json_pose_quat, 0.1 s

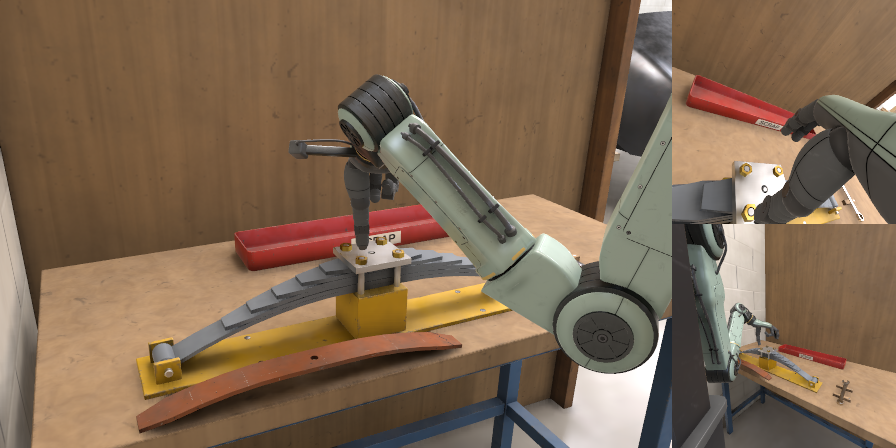R 547 -94 199, 12 -22 -97, 46 -85 25, 103, tips 20 -4 149, 30 118 150, 8 119 149, -14 49 80. Base. Camera 85 653 516, 53 -77 -35, -82 -57 0
{"arm": {"position": [0.547, -0.094, 0.199], "rotation": [0.124, 0.962, 0.241, 0.032], "gripper": 0.103, "thumb": [0.020, -0.004, 0.149], "index": [0.030, 0.118, 0.150], "middle": [0.008, 0.119, 0.149], "ring": [-0.014, 0.049, 0.080]}, "base": [0.000, 0.000, 0.000]}

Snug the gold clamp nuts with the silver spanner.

{"arm": {"position": [0.534, -0.117, 0.201], "rotation": [0.120, 0.970, 0.210, 0.026], "gripper": 0.085, "thumb": [0.019, 0.007, 0.149], "index": [0.030, 0.108, 0.150], "middle": [0.008, 0.108, 0.149]}, "base": [0.000, 0.000, -0.001]}
